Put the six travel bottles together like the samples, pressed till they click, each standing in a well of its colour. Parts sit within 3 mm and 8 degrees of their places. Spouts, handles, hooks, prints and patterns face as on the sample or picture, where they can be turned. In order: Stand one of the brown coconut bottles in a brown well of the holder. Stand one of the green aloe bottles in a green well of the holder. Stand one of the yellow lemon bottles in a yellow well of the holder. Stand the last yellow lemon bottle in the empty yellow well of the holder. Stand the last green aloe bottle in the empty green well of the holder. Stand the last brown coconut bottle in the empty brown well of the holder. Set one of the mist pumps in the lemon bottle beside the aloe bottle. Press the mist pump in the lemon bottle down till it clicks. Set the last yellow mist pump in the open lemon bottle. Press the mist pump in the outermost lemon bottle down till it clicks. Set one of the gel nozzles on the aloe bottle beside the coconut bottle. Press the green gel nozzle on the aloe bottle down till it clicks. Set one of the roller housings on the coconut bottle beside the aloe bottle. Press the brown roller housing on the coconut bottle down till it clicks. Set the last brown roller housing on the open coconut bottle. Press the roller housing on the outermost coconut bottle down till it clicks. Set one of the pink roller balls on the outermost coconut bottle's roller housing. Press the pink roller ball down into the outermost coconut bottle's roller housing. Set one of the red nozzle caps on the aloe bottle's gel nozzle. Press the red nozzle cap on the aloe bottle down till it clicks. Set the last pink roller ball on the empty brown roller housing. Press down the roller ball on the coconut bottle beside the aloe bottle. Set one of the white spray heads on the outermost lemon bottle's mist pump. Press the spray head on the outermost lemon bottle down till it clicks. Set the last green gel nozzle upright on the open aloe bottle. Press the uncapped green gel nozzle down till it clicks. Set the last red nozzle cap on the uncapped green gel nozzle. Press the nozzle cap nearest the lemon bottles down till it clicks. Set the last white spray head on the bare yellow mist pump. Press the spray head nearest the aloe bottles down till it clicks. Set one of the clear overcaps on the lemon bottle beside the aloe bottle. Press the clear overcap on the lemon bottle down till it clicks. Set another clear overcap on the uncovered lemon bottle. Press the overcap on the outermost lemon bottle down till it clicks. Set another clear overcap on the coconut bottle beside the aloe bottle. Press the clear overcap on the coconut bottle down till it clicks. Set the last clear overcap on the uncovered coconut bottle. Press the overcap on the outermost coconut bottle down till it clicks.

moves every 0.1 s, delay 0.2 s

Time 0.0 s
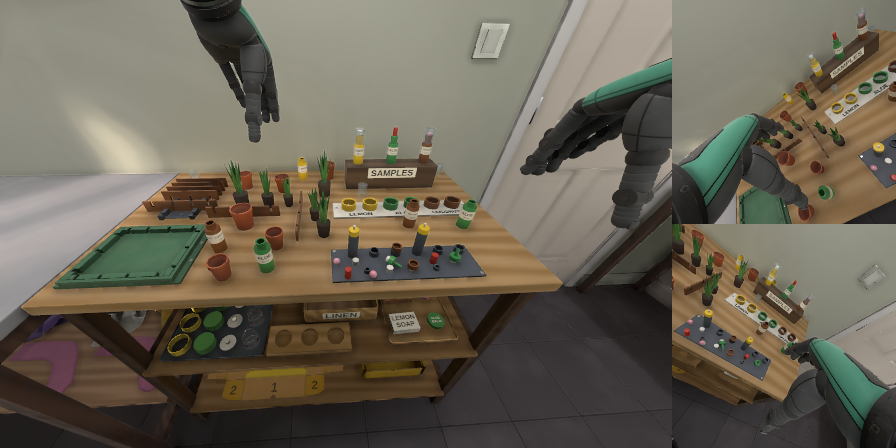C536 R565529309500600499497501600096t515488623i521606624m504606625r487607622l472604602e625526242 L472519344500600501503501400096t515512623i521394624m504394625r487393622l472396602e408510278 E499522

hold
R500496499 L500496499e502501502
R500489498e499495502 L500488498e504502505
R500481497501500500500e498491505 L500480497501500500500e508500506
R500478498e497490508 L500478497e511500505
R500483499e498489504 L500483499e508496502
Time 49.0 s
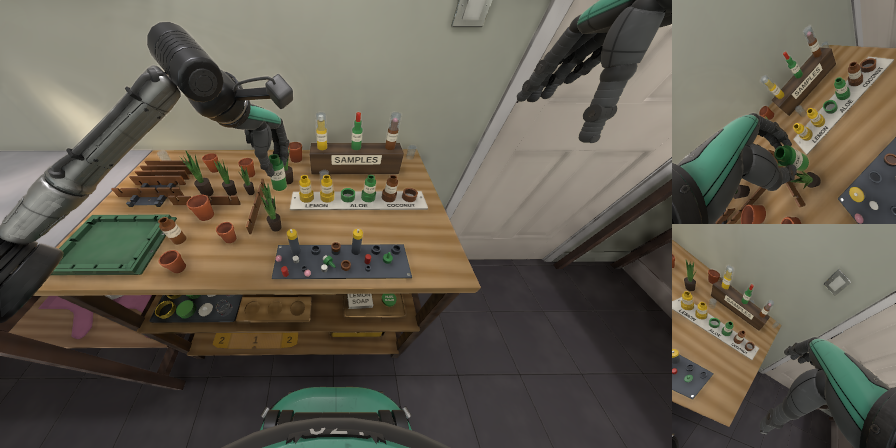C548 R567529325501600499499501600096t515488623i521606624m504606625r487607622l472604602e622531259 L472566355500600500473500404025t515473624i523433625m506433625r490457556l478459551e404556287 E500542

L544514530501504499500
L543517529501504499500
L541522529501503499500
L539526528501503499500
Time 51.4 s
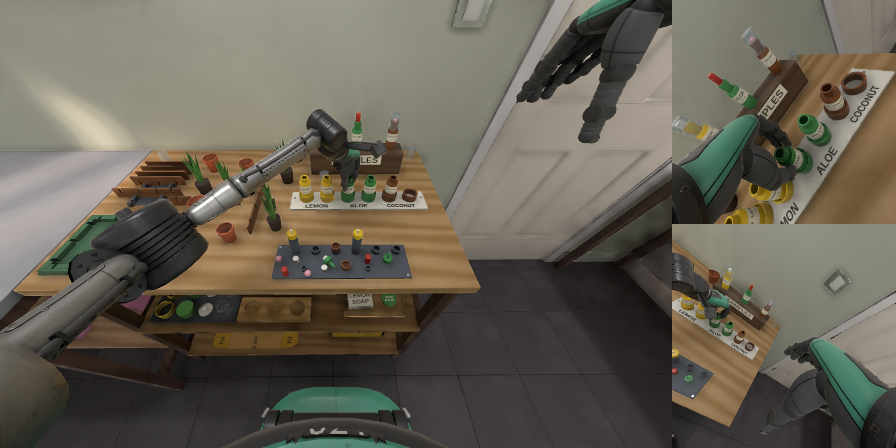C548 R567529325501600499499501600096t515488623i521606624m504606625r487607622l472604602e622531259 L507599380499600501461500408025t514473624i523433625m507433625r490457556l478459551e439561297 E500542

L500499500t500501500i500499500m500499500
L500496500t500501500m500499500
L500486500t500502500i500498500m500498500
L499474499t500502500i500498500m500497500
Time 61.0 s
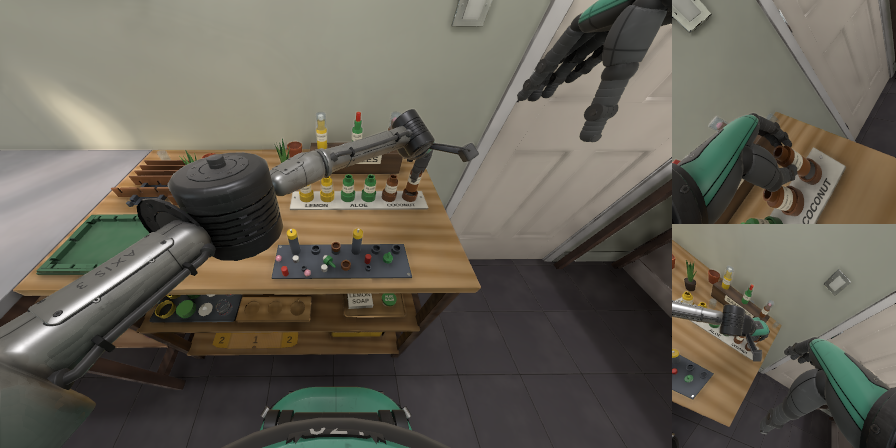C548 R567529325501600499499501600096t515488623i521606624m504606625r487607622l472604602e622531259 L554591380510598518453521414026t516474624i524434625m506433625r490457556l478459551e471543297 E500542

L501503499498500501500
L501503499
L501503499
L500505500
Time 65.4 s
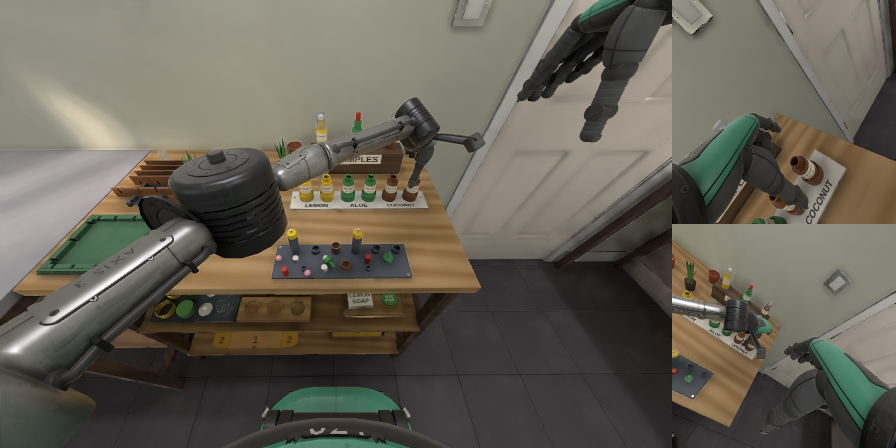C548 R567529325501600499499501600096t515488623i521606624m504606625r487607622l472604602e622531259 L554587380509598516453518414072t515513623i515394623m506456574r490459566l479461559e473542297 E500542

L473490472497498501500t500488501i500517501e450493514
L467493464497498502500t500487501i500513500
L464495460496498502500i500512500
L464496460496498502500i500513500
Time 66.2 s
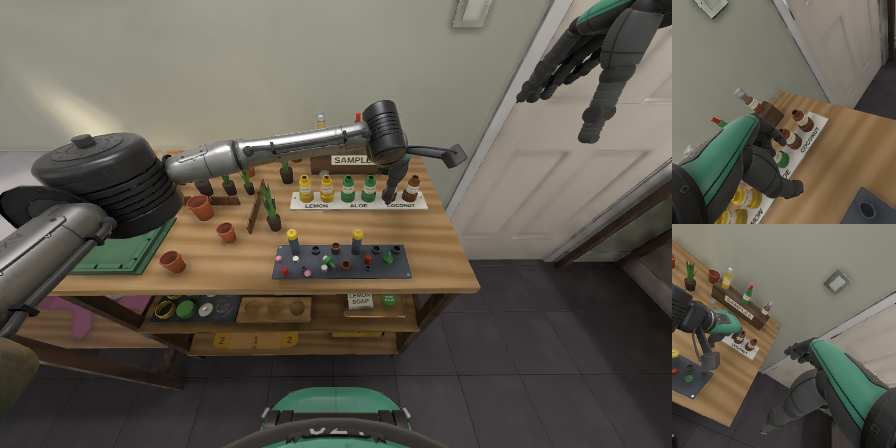C548 R567529325500600499499501600096t515488623i521606624m504606625r487607622l472604602e622531259 L529583351504599509458510410037t516493624i516426625m506456574r490459566l479461559e434540302 E500542

L467503463496498503500t499489500e468499492
L471505467496498502500t500499500i500503500
L478506475496498502500t500496499i500508499m500500498r500500499l500500499
L485507483496498502500t500497500i499500500m501500500r500500501l500501500
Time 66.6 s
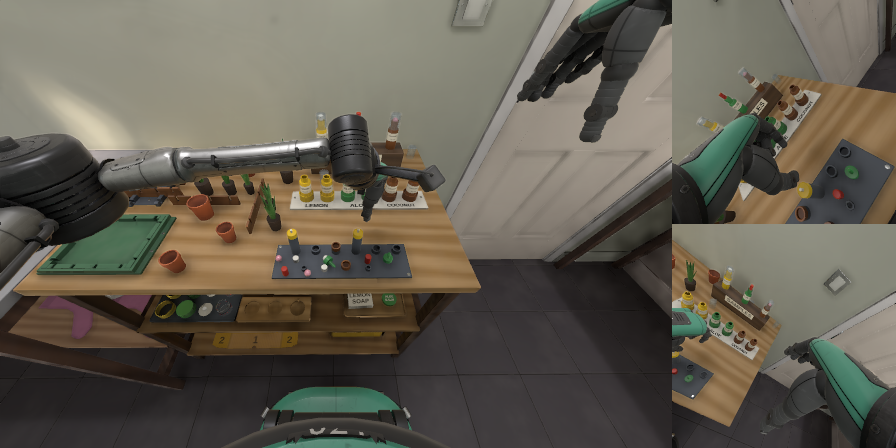C548 R567529325501600499499501600096t515488623i521606624m504606625r487607622l472604602e622531259 L515584336502600504461504408024t515481625i516429625m506456574r490459566l479461559e420540299 E500542

L492505491t500496500i500501500m500500501r500501500
L498502497i499496500m500500501r500500501
Lt500499500i500498500l501500500
hold
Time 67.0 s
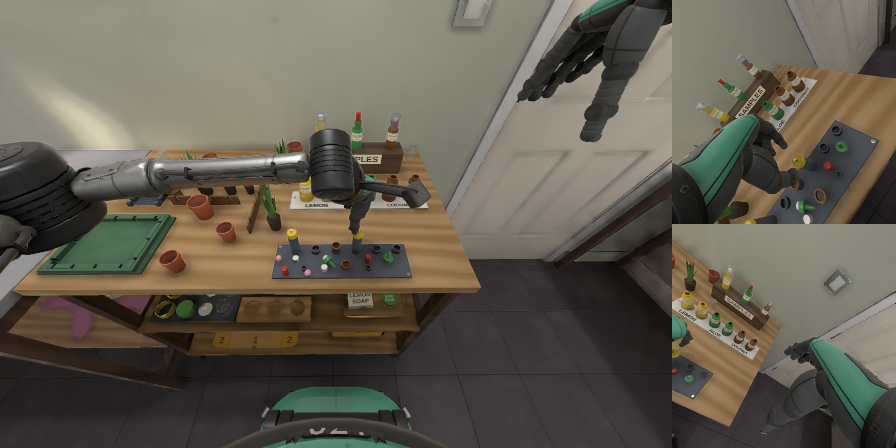C548 R567529325501600499499501600096t515488623i521606624m504606625r487607622l472604602e622531259 L511586331500600501463501407020t515478624i515430625m506457574r490460566l478461559e417540297 E500542

L500500500
L500503500499499500500
L500508500
L500512500
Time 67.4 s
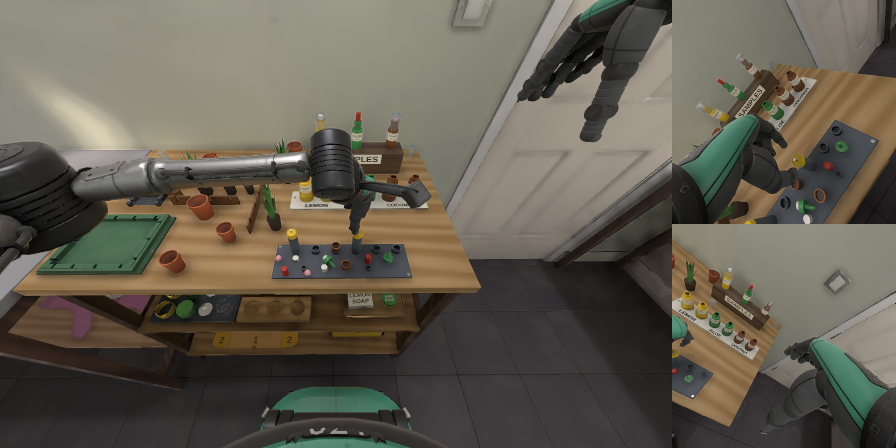C548 R567529325501600499499501600096t515488623i521606624m504606625r487607622l472604602e622531259 L511586331500600500463500407020t515478624i515429625m506457574r490459566l479461559e417541297 E500542

L500514500
L500514499
L499512499
L500508500
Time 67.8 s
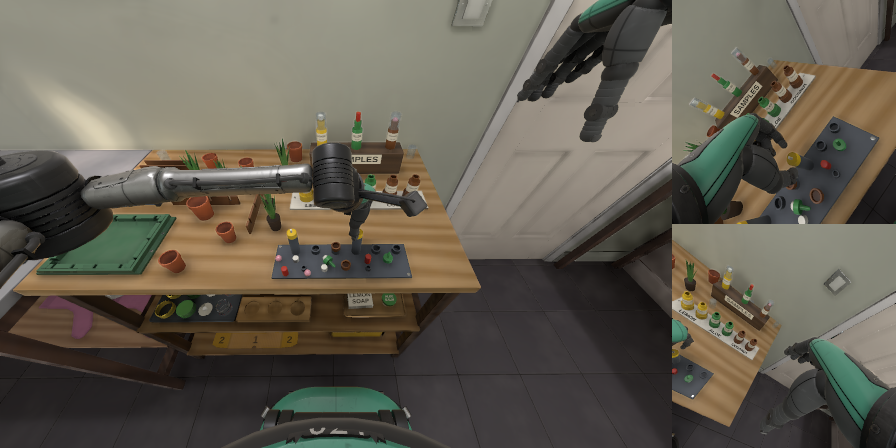C548 R567529325501600499499501600096t515488623i521606624m504606625r487607622l472604602e622531259 L511592331500600499463499407020t515478624i515429625m506457574r490459566l479461559e417544297 E500542

L500506500
hold
hold
hold
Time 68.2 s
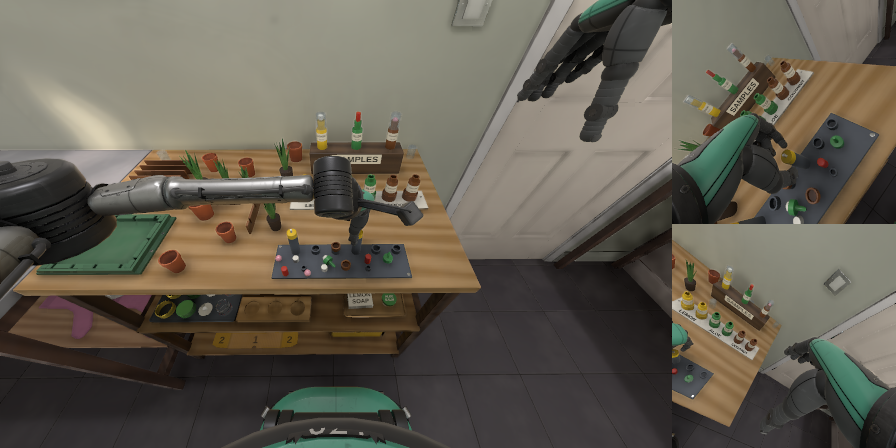C548 R567529325501600499499501600096t515488623i521606624m504606625r487607622l472604602e622531259 L511595331500600500463500407020t515478624i515429625m506457574r490459566l479461559e417545297 E500542

hold
Lt500497500i500502500
Lt500492500i500508500
Lt500496500i500504500
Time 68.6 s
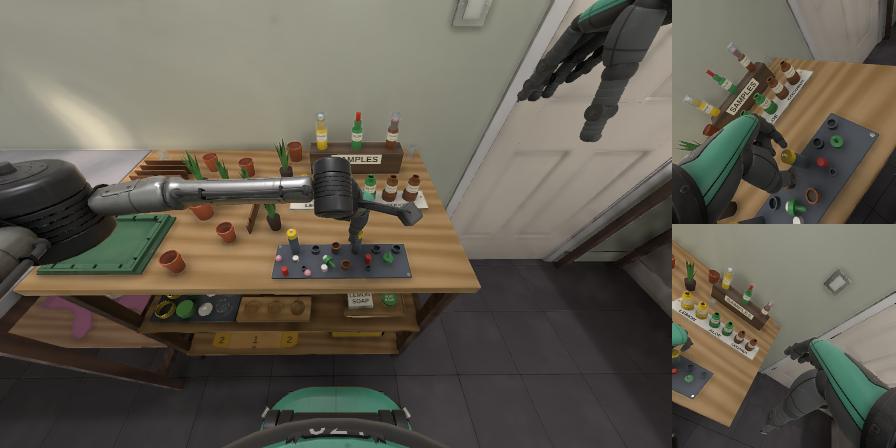C548 R567529325501600499499501600096t515488623i521606624m504606625r487607622l472604602e622531259 L511595331500600500463500407018t515477624i515430625m506457574r490459566l479461559e417545297 E500542

Lt500495499i500505499m500500499r500500499l500499499
Lt500499500i500502500m499500500r500501500l500500501
Lt500497500i500503500m500500501l500500501
Li500503500m500500501
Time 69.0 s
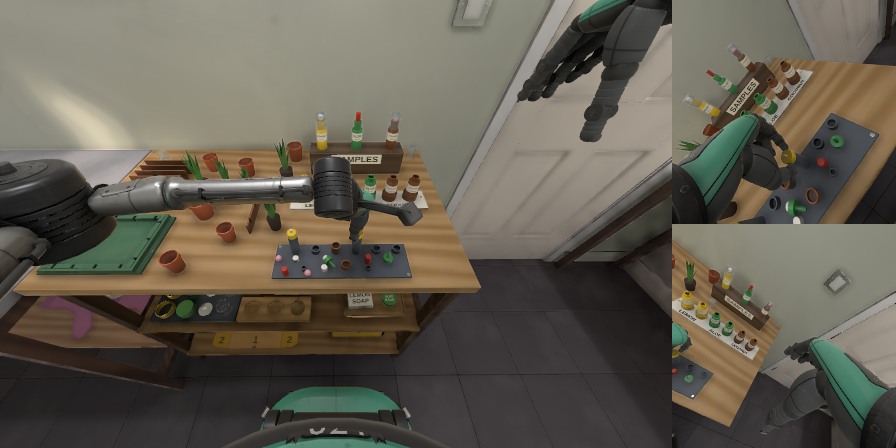C548 R567529325501600499499501600096t515488623i521606624m504606625r487607622l472604602e622531259 L511595331500600500463500407010t515471624i515436625m506457574r490460566l479461559e417545297 E500542

Lt500496500i500504500
Lt500497499i500503499m500500499r500499499l500500499
Lt500493498i501507498m500500497r500500497l500500498
L500498500t500492498i501508498l501500497
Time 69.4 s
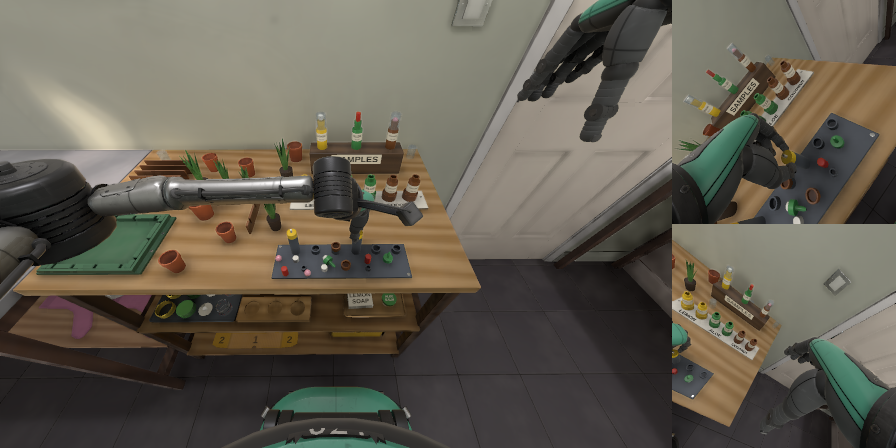C548 R567529325501600499499501600096t515488623i521606624m504606625r487607622l472604602e622531259 L511595331500600500463500407009t515470624i515437625m506457574r490460566l479461559e417545297 E500542

L500485500t500491498i501508498m500500497r500500497e500490501
L500470501m500500497r500500497l501499497e500483502
L498460505t501492498m500500497r500500497e499480502
L495458513m500500497r500500497l500500498
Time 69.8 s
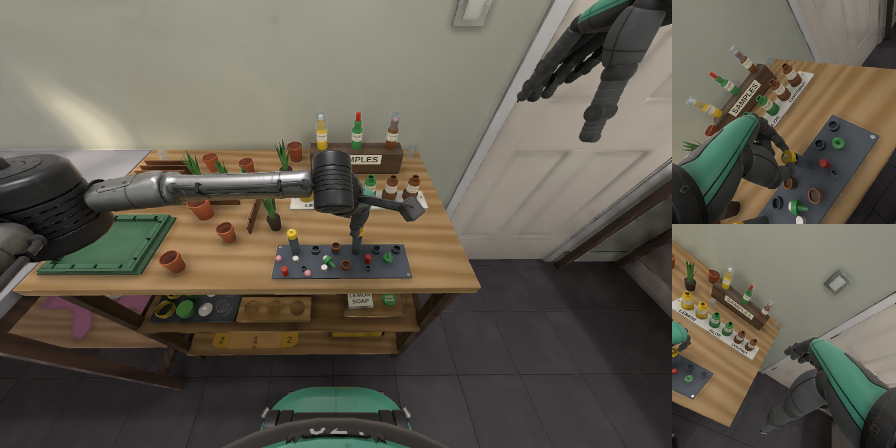C548 R567529325501600499499501600096t515488623i521606624m504606625r487607622l472604602e622531259 L511587331500600500463500407008t515470624i515437625m506456570r491460562l479460556e417542297 E500542

L489467529m500500497r500500497l500500498
L483480543
L480488550m500500497r500499498l500499498
L480491551e500495500
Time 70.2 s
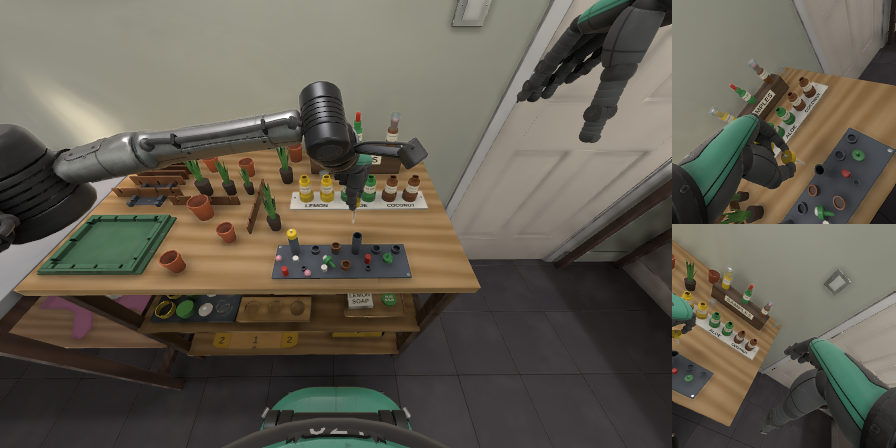C548 R567529325501600499499501600096t515488623i521606624m504606625r487607622l472604602e622531259 L507575342500600499463499407008t515470624i515437625m507456567r491460559l479460554e416536297 E500542

L480493551m500500497r499499498l500499498e502495501
L481495550
L482498547
L483501543m500499499r500498499l500499499
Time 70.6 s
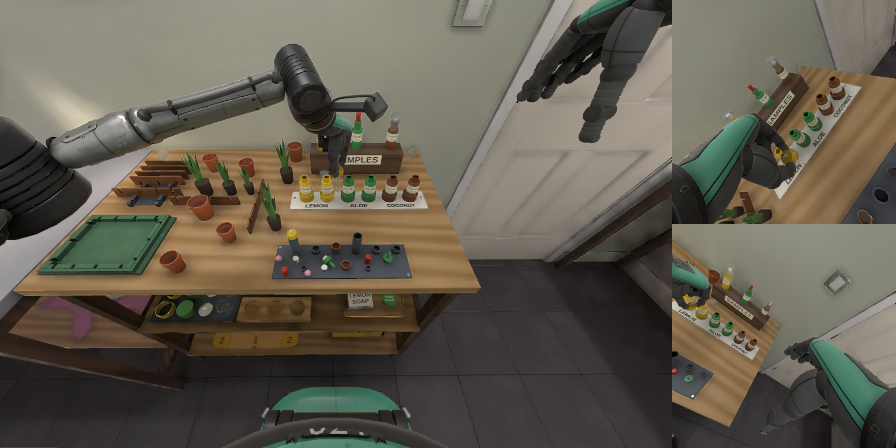C548 R567529325501600499499501600096t515488623i521606624m504606625r487607622l472604602e622531259 L498572364500600499463499407008t515470624i515437625m507456564r490459557l479459551e417534298 E500542

L487504532
L492506522
L496505510
L499502503
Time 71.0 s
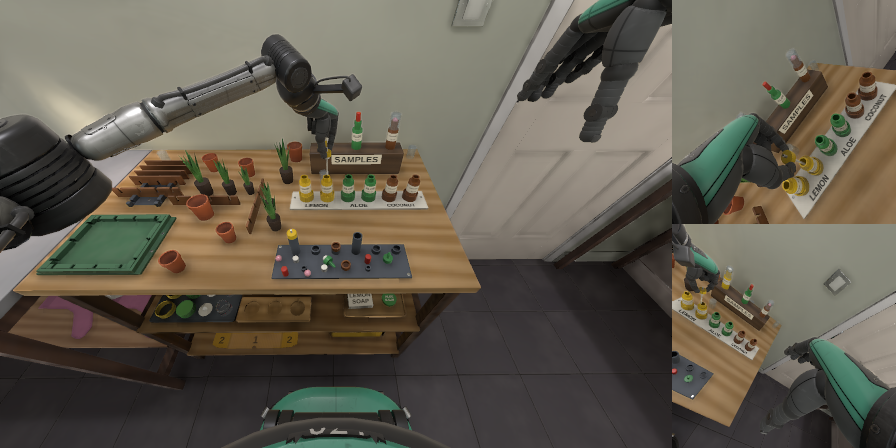C548 R567529325501600499499501600096t515488623i521606624m504606625r487607622l472604602e622531259 L493573379500600499463499407008t515470624i515437625m507455563r490458556l478458551e422535299 E500542

hold
hold
L500503499501501499500
L500507500501501497500
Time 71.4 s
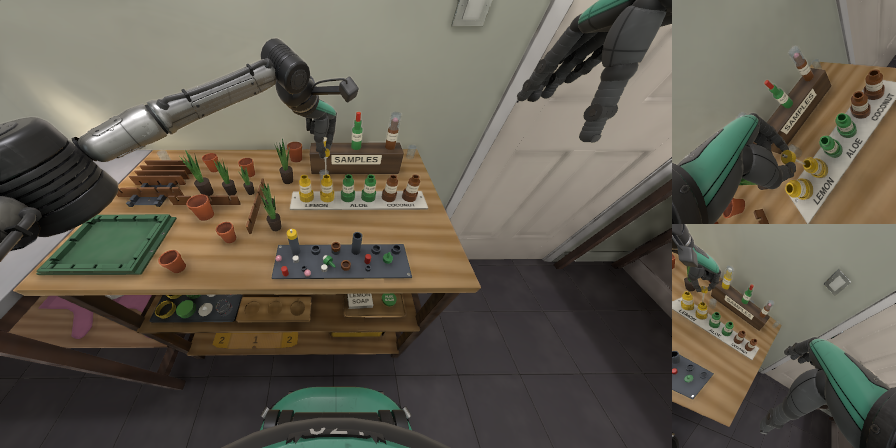C548 R567529325501600499499501600096t515488623i521606624m504606625r487607622l472604602e622531259 L492573380500600500463500407008t515470624i515437625m507455563r490458556l478458551e422536299 E500542

L500511500
L500515500
L500519500e499505499
L500521500
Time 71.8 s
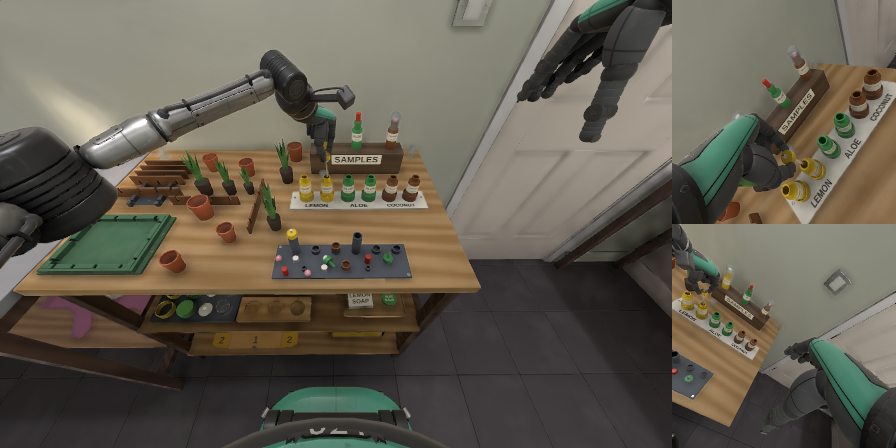C548 R567529325501600499499501600096t515488623i521606624m504606625r487607622l472604602e622531259 L492578380503600500462501407008t515470624i515437625m507455563r490458556l478458551e421539299 E500542

L500519499
L500517499
L499513500
L500511500
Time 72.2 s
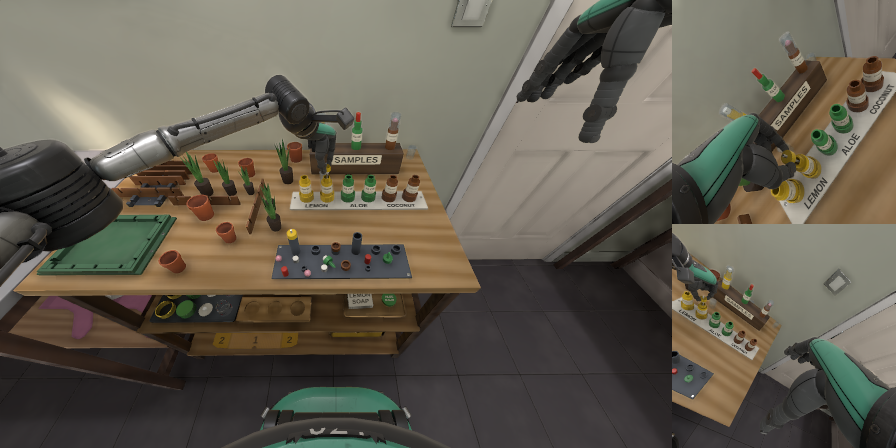C548 R567529325501600499499501600096t515488623i521606624m504606625r487607622l472604602e622531259 L492586380503600500462501407008t515470624i515437625m507455563r490458556l478458551e420542298 E500542

L500508500
L500505500
hold
hold
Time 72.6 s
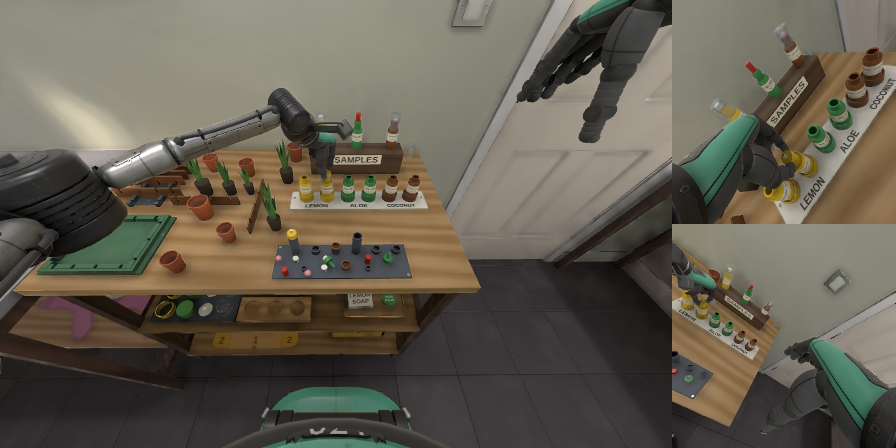C548 R567529325501600499499501600096t515488623i521606624m504606625r487607622l472604602e622531259 L492590380503600500462501407008t515470624i515437625m507455563r490458556l478458551e421543298 E500542

Lt500494498i501506498
L500499500t500498500i500502500
Lt500501500i500499500
L500498499t500501500i500499500
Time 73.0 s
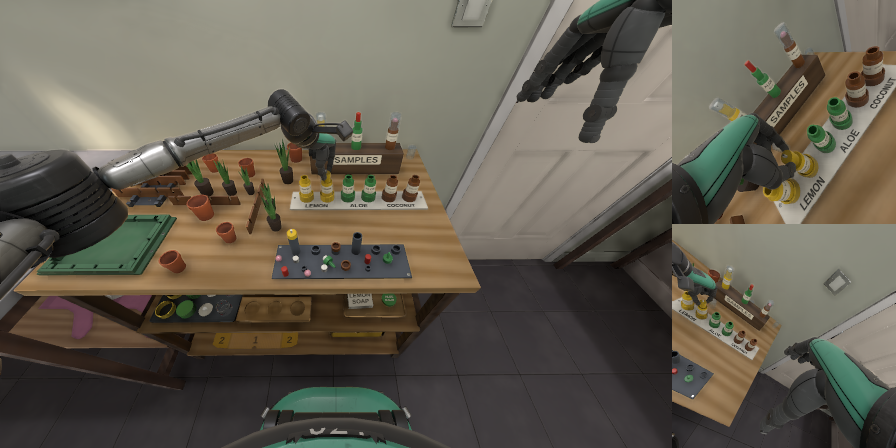C548 R567529325501600499499501600096t515488623i521606624m504606625r487607622l472604602e622531259 L492590380503600500462501407009t515470624i515437625m507455563r490458556l478458551e421543298 E500542

L500494499500500501500t500502500i500498500
L500490500500500503500t500502500i500498500
L500490500t500504500i500496500
L500492500t500503500m500500502r500502503l500501501
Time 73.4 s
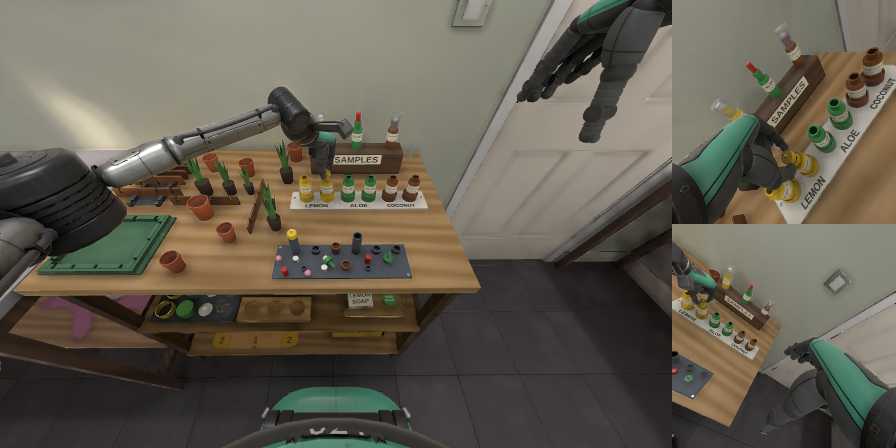C548 R567529325501600499499501600096t515488623i521606624m504606625r487607622l472604602e622531259 L492588380501600500462501407012t515472624i515435626m507455563r490458556l478458551e421542299 E500542

Lm500501506r500502506l501502505
L500498500m500500507r500501505l500502504
Lm500500506r500500503l501501506
Lm500500502r500500502l500501504
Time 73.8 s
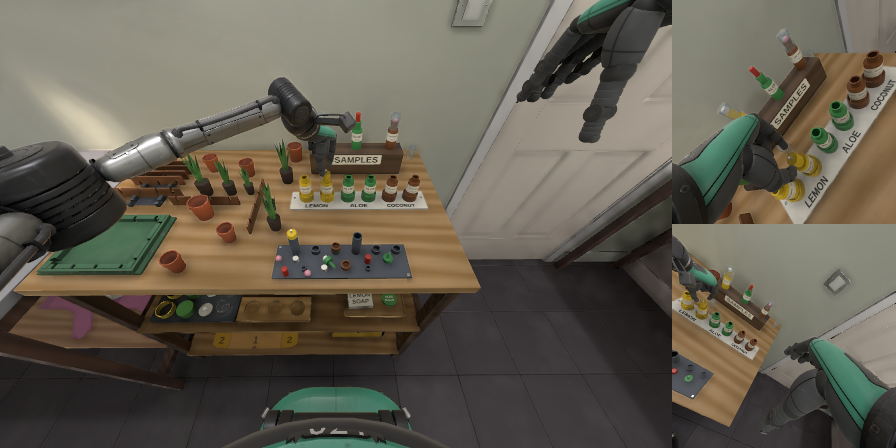C548 R567529325501600499499501600096t515488623i521606624m504606625r487607622l472604602e622531259 L492586380500600500462500407016t515475624i515431626m507456568r490459561l478460554e421541299 E500542

Lt500497500i500503500m499501505r500500505l501501504
Lt500492500i500509500l500500502
Lt500496499i500504499m500500503
Lt501484496i502516495m500499498r500500499l500499499
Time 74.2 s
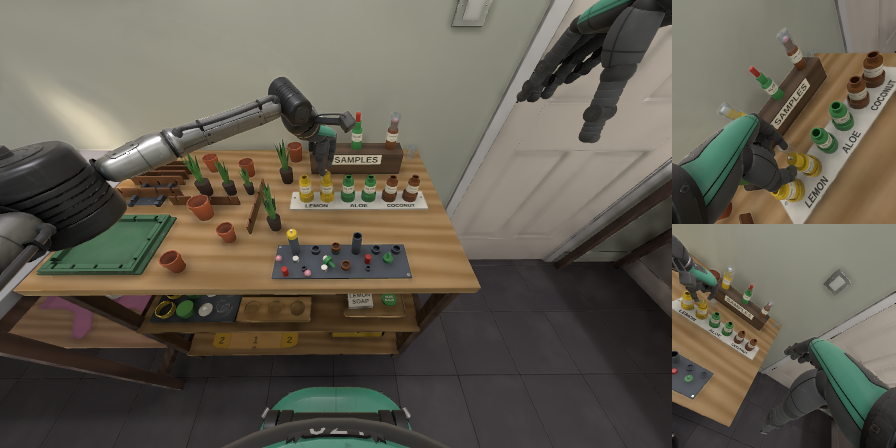C548 R567529325501600499499501600096t515488623i521606624m504606625r487607622l472604602e622531259 L492586380500600500462500407009t515470624i515436626m506457574r490459566l479461559e421541299 E500542

Lt500498500i500505500m500499500r500501500l501500500
Li500500501m500500501
Lt499502502i499497502r500500501l500500501
Lt501495499i501506498m500501500r500499500l500500499
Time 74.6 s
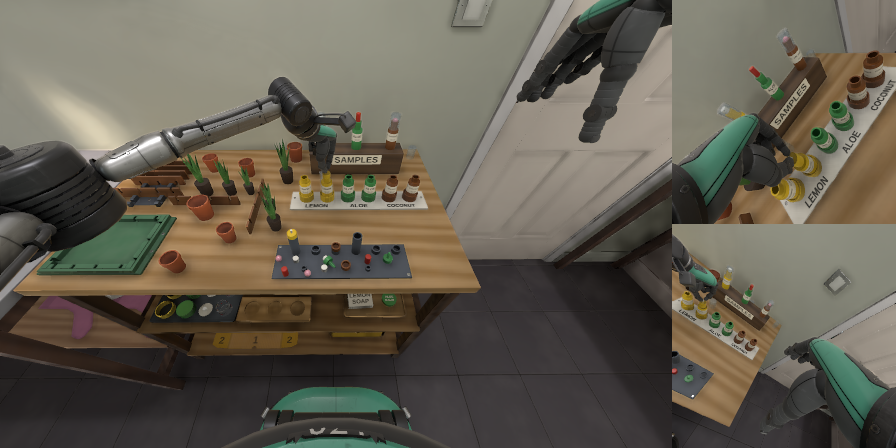C548 R567529325501600499499501600096t515488623i521606624m504606625r487607622l472604602e622531259 L492586380500600500462500407001t515465623i516443625m506456574r490460566l479461559e421541299 E500542

Lt502481493i503520492m500500497r500500497l500500498
Lt500497499i500502499m500500499r499500500l500501500
Lt500498500i500499501m500500498r500500498l500500499
L499502499t500499500m500500498r500499498l500499498
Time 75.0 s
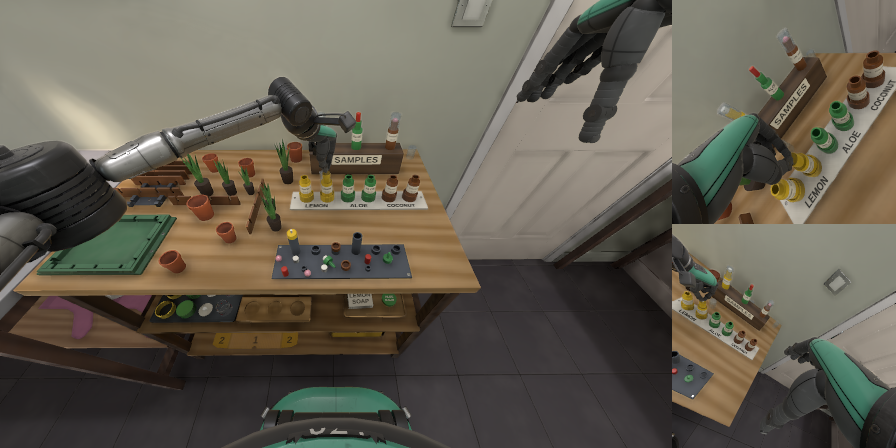C548 R567529325501600499499501600096t515488623i521606624m504606625r487607622l472604602e622531259 L492586380500600500462500407000t515459622i517450623m506456572r490460565l479461558e421541299 E500542

L499505499m500500497r500500497l501499498
L500508499t500498500i500501500m500500497r500499497l500499498
L500511500m500500497l500500498
L499515500m500500497r500499498l500500498
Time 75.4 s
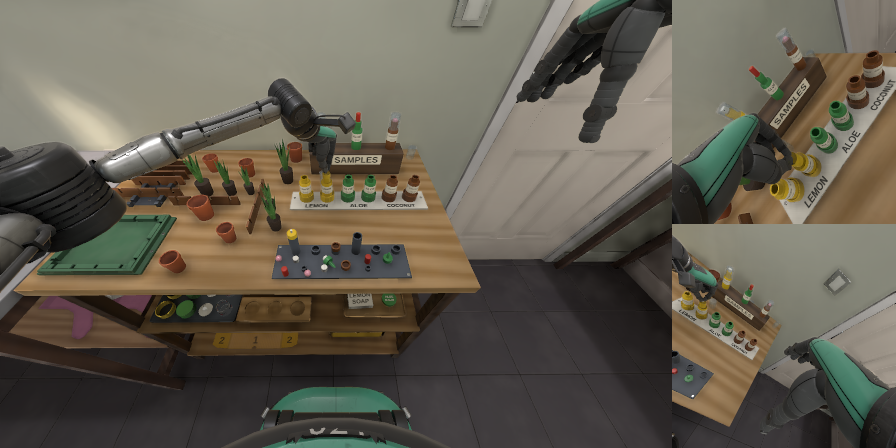C548 R567529325501600499499501600096t515488623i521606624m504606625r487607622l472604602e622531259 L492587380500600501462501407000t515459623i517448624m506456570r490459562l479460556e421542299 E500542

L498519500t501500500i500499500r500499498
L497522500t501500500i499498500
L497524501t501501501m500500501r500500501
L497525501t501500501i500500501l500500501
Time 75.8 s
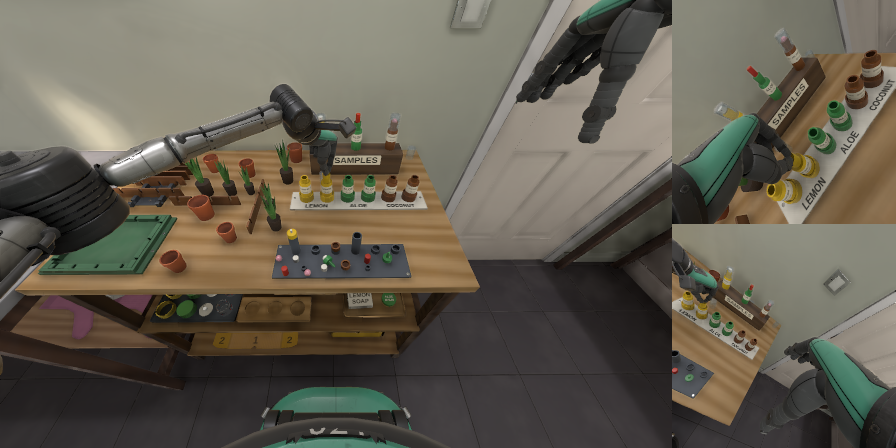C548 R567529325501600500499500600096t515488623i521606624m504606625r487607622l472604602e622531260 L493588380501600502462502407000t514460623i517447624m506456567r490458559l479460554e421543300 E500542

L497524502t501496499i500503499e500504500
L497517502t502494498i501506498m500499498r500500498l500499499
L496510501t502495499i501504499m500500497l501499498
L497505501m500500497r500499497
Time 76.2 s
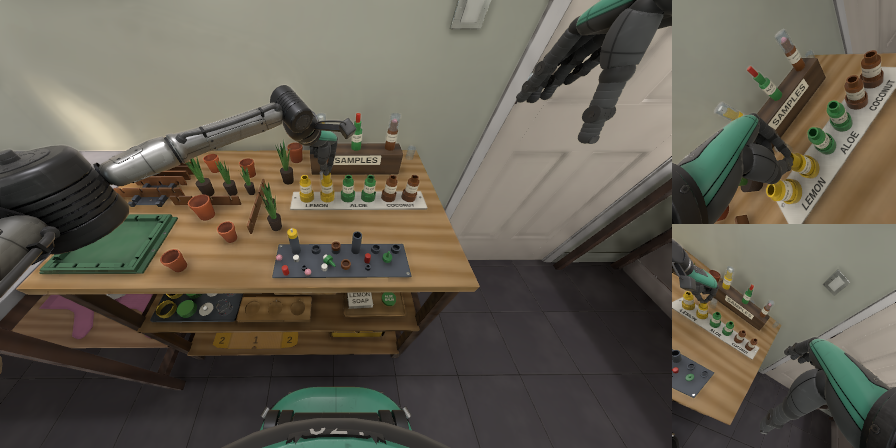C548 R567529325501600500499500600096t515488623i521606624m504606625r487607622l472604602e622531260 L493588380501600502462502407000t514460623i517447624m506456568r490458560l478460555e421542300 E500542

L497501501m500500497r500499497l500499498
L498501500t501496499i500502499m500499498
Lt500499500i499500500r499500499
Lt500501500i499498501m500500502r499500501l500501501
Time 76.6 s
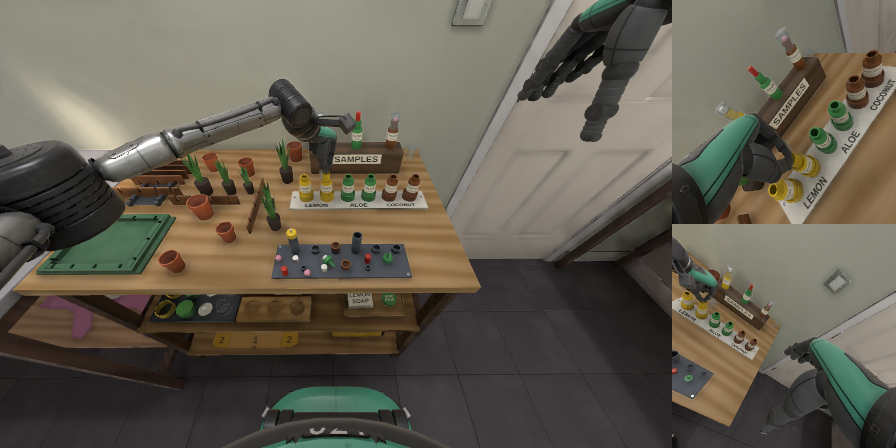C548 R567528325501600499499501600096t515488623i521606624m504606625r487607622l472604602e622531260 L492586380500600501462501407000t515459623i517448624m506455564r490457557l478458552e421541299 E500542

Lt500502500m500501503r500501503l501501502
Lm500500502r500500502l500500501
L499503500t500499500m500500499r500500499
L499502500t500499500i500500499m500500498l500499499
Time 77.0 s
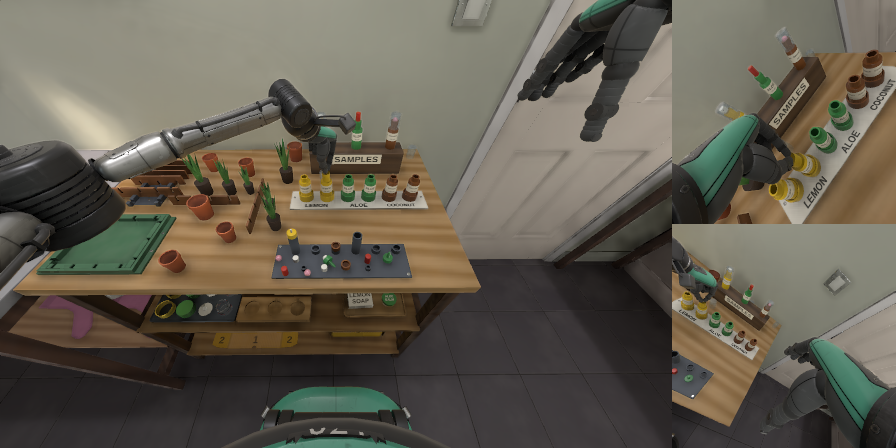C548 R567528325501600499499501600096t515488623i521606624m504606625r487607622l472604602e622531259 L492587380500600501462501407000t515461623i517447624m507456566r490458559l478459553e421541299 E500542

L499501500t500501500i500499499m500500498
L499500499t500502500i499498500l500500499
L497491495t500503500i499497500
L495482488500501500500t500507501i499492501m500500501r500500501l500501501
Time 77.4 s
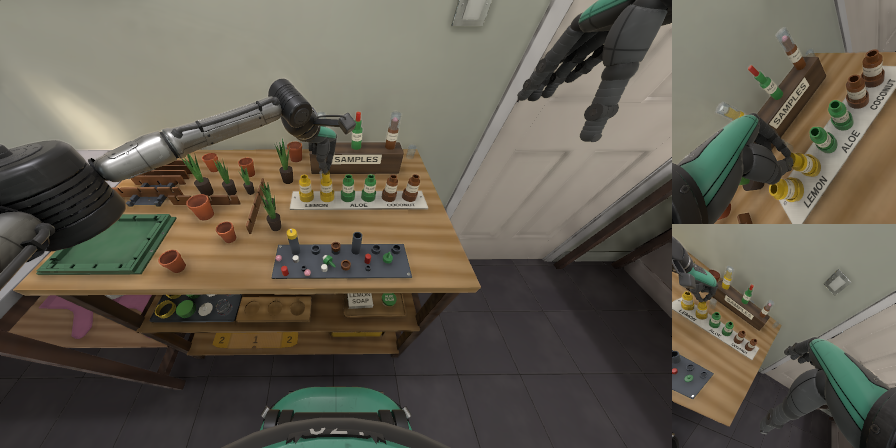C548 R567529325501600499499501600096t515488623i521606624m504606625r487607622l472604602e622531259 L492587379500600500462500407000t514461623i517446623m507455564r490458557l478458552e421541299 E500542

L490482472500502500500t501513501i499486501m500500502r500500503l501502503
L484490456500503500500t501513501i499487502m500501507r500501504l501501502e463495483
L481497448500503500500i499491501m500500505l501502503e459497478
L480500447499503500500t500504500m500499504r500500502l501502503e462499476
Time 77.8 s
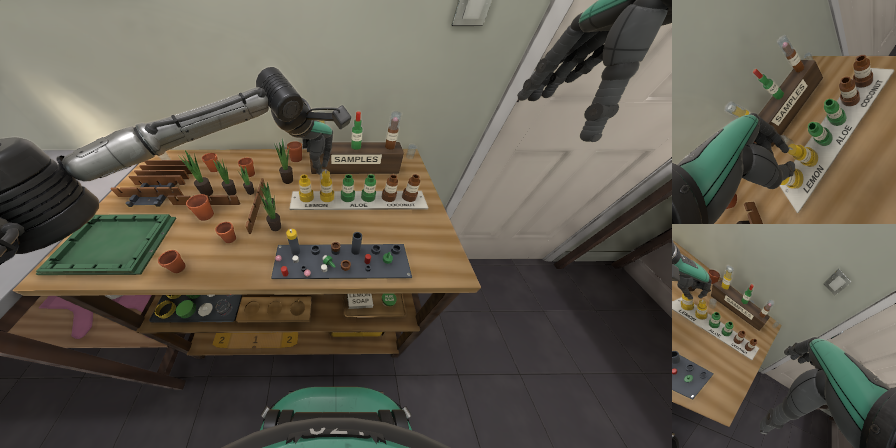C548 R567529325500600499499501600096t515488623i521606624m504606625r487607622l472604602e622531259 L488581368500600501460501408014t515473624i516433625m507456567r490459560l478460554e410539294 E500542

L481503447499504500500m500500502r500500502e463501473
L482504448499504500500i500499500m500500502r500500502l500500502
L482506451499503500500m500500502r500500502
L484507456499503500500m499500502r500500502
